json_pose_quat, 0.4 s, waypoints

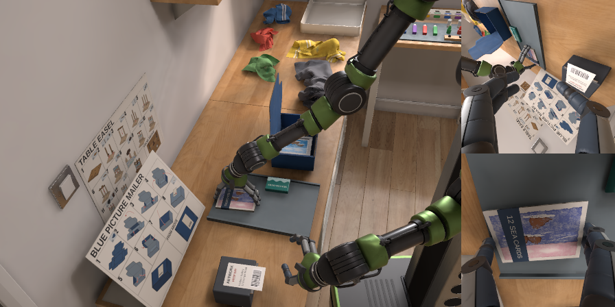R 610 -152 23, 0 0 -100, -98 17 0, 126, tips 0 -79 144, 12 76 145, -12 77 145. L 441 202 203, 37 -77 -53, 44 64 -63, 59, tips 0 38 146, 12 -38 147, -12 -38 146. Base. Camera 489 844 1221, 9 -71 -70, -99 -3 -10
{"right": {"position": [0.610, -0.152, 0.023], "rotation": [0.001, -0.642, 0.766, -0.001], "gripper": 0.126, "thumb": [0.000, -0.079, 0.144], "index": [0.012, 0.076, 0.145], "middle": [-0.012, 0.077, 0.145]}, "left": {"position": [0.441, 0.202, 0.203], "rotation": [0.272, 0.126, 0.865, -0.403], "gripper": 0.059, "thumb": [0.000, 0.038, 0.146], "index": [0.012, -0.038, 0.147], "middle": [-0.012, -0.038, 0.146]}, "base": [0.000, 0.000, 0.000]}

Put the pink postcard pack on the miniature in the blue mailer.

{"right": {"gripper": 0.121, "thumb": [0.000, -0.057, 0.151], "index": [0.012, 0.058, 0.150], "middle": [-0.012, 0.059, 0.150]}, "left": {"thumb": [0.000, 0.039, 0.146], "index": [0.012, -0.038, 0.146]}}
